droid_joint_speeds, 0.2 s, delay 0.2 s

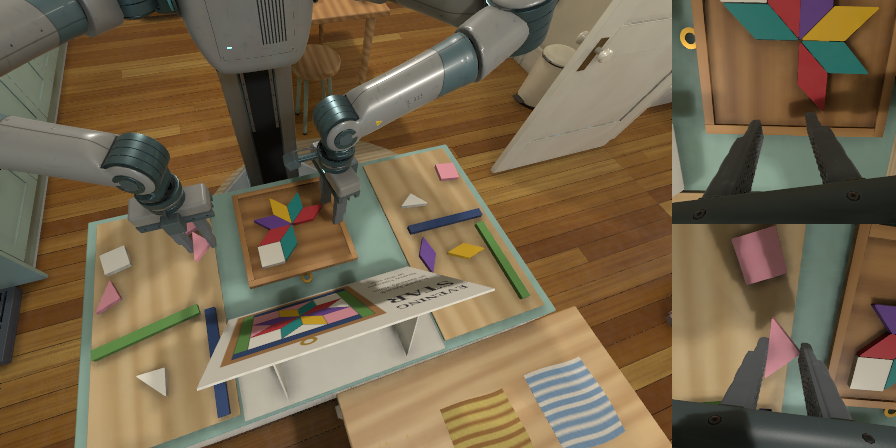R joints 95 48 -104 119 -92 77 72, 527 -230 73, 0 4 -100, 4 100 4, 35. L joints 101 24 -112 113 93 -70 7, 522 68 73, 0 0 -100, -99 -16 0, 50. Torso joints 708. Base. Camera 903 -83 701, -47 20 -86, 31 95 5

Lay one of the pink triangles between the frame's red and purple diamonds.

[-0.06, -0.13, 0.07, 0.05, 0.00, -0.11, 0.15, 1.00, 0.02, 0.25, -0.09, -0.36, 0.12, 0.01, 0.05, 0.61, -0.001, 0.000, 0.000, 0.00]
